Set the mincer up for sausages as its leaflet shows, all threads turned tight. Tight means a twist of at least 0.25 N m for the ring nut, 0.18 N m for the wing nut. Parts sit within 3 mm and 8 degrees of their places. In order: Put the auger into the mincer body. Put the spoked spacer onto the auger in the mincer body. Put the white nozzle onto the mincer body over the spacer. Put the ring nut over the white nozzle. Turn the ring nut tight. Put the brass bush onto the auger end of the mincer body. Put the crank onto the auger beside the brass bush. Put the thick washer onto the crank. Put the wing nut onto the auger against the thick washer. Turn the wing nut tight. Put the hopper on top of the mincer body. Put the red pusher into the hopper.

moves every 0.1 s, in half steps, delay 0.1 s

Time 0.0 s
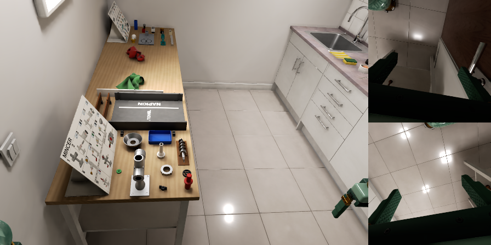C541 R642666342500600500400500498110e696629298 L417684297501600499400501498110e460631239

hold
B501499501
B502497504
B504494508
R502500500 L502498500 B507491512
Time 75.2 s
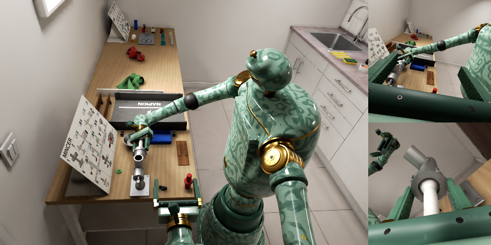C541 R466721444508500400419558494059e527695517 L507666366491500600600500509110e583656297

R502498500501500460490
R502496500506500434500e495490508
R502496500508500410500
R502496500509500398500
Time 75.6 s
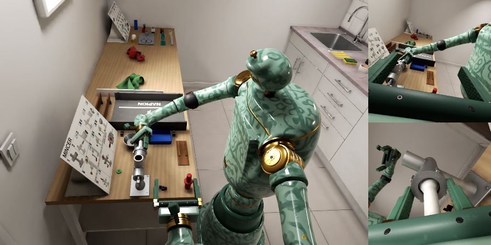C541 R466721444507499400452588496059e526694518 L507666366491500600600500509110e583656297

R502496500509500394500
R502494500509500394500
R502494500509500394500
R500494500509500394500
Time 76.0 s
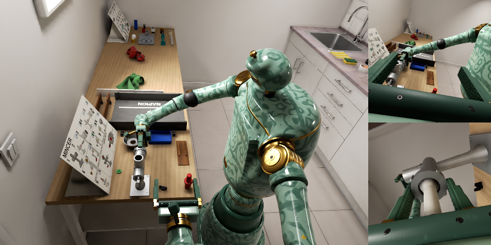C541 R466720444507500400518598501059e526693520 L507666366491500600600500509110e583656297

R500496500509500394500
R500496500509500394500
R498496500509500394500
R498496500509500394500
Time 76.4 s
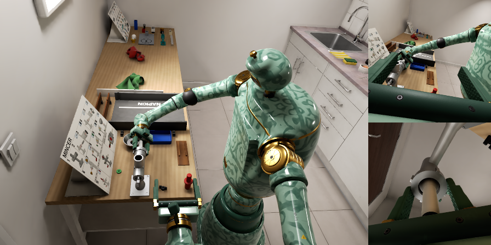C541 R466719444508500400582557506059e525690520 L507666365491500600600500509110e583656297

R498498500509500392500
R498498500509500392500
R498498502509500394500e488482495
R498500502509500394500
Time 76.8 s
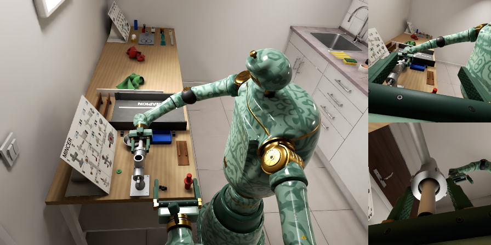C541 R465719443508500400596473508059e522687519 L507666365491500600600500509110e583656297

R498500502509500394500
R498500502509500394500
R498502500509500394500
R500502500509500394500
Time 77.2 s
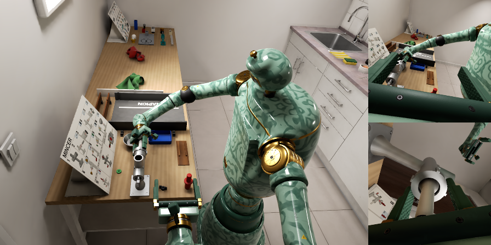C541 R465720443508500400549413504059e520685517 L507666365491500600600500509110e583656297

R500502502509500392500
R500502502509500392500
R502502502509500394500
R502502502508500402500
